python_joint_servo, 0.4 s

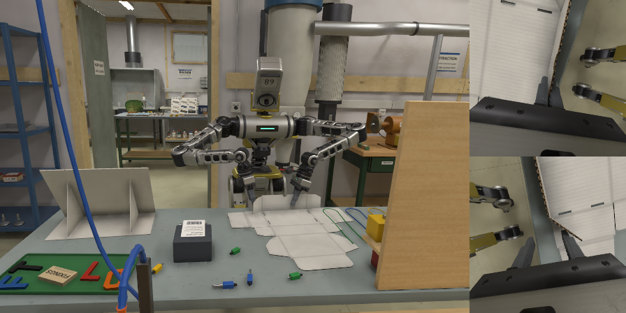R joints 56 49 -67 122 71 -82 -23, 374 -128 52, 8 26 -96, 100 -2 8, 53. L joints 94 37 -114 115 82 -48 -12, 389 55 36, 9 -34 -93, -100 0 -10, 3. Torso joints 396. Base. Camera 1518 -404 550, -96 16 -25, 16 99 2
right.servo_j([0.982, 0.863, -1.173, 2.127, 1.245, -1.433, -0.401])
right.gripper.move(0.053)
left.servo_j([1.634, 0.641, -1.995, 2.005, 1.424, -0.838, -0.202])
left.gripper.move(0.003)
torso.move(0.396)
base.move(0.000, 0.000, 0.000)

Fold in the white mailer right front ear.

right.servo_j([1.028, 0.680, -1.198, 2.013, 1.203, -1.477, -0.345])
right.gripper.move(0.054)
left.servo_j([1.631, 0.640, -1.994, 2.001, 1.437, -0.836, -0.220])
left.gripper.move(0.000)
